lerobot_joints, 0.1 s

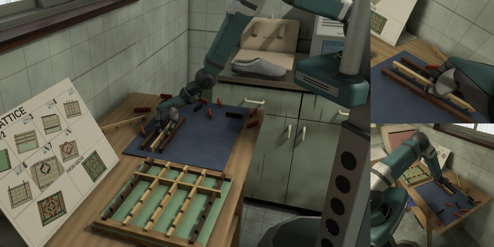R joints -64 61 94 -19 24, 314 587 29, -15 25 -96, 71 70 7, 4, tips 15 33 125, 16 60 125, 6 43 74. Torso joints 694. Base. Camera -771 1072 662, 79 -41 -45, -46 -89 1
{"j1.pos": -64.1, "j2.pos": 61.1, "j3.pos": 94.5, "j4.pos": -19.2, "j5.pos": 24.2, "grip.pos": 4, "thumb_x.pos": 15.3, "thumb_y.pos": 33.1, "thumb_z.pos": 124.6, "index_x.pos": 15.5, "index_y.pos": 60.2, "index_z.pos": 125.4, "middle_x.pos": 6.3, "middle_y.pos": 43.4, "middle_z.pos": 74.0, "t1.pos": 693.7, "forward.pos": 0.0, "left.pos": 0.0, "turn_left.pos": 0.0}

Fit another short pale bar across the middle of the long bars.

{"j1.pos": -64.1, "j2.pos": 61.0, "j3.pos": 94.5, "j4.pos": -19.3, "j5.pos": 24.2, "grip.pos": 4, "thumb_x.pos": 15.4, "thumb_y.pos": 32.7, "thumb_z.pos": 124.7, "index_x.pos": 16.1, "index_y.pos": 60.2, "index_z.pos": 125.6, "middle_x.pos": 6.2, "middle_y.pos": 43.4, "middle_z.pos": 74.2, "t1.pos": 693.7, "forward.pos": -0.1, "left.pos": 0.0, "turn_left.pos": 0.0}
